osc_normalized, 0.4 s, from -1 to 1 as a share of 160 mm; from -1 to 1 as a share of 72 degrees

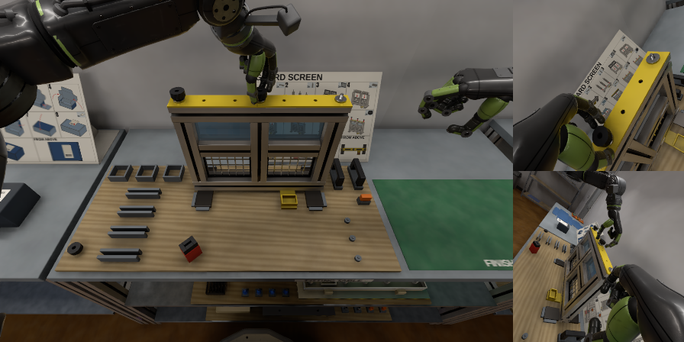R 463 -341 343, 12 32 -94, 32 88 35, 25, tips 16 19 106, 17 75 108, 6 44 74, -10 40 66, -22 39 59. L 569 -10 354, 0 0 -100, -88 47 0, 40, tips 17 -19 124, 24 -74 126, 6 -74 125, -10 -40 60, -21 -39 54. Base. Head 0 49. Camera 102 -3 625, 66 0 -75, 0 -100 0

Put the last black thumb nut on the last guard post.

[0.002, 0.001, 0.000, 0.000, 0.000, 0.000, 0.48, 0.000, 0.000, 0.000, 0.000, 0.000, 0.000, 0.000, 0.000, 0.000, 0.000, 0.000, 0.000, 0.000, 0.000, 0.000, -0.059, 0.093, 0.182, 0.000, 0.000, 0.000, 0.10, -0.005, 0.013, 0.000, 0.000, -0.008, 0.000, 0.000, -0.006, 0.000, 0.001, 0.000, 0.011, -0.002, -0.003, 0.015, 0.000, 0.000, 0.000, 0.000, 0.000]
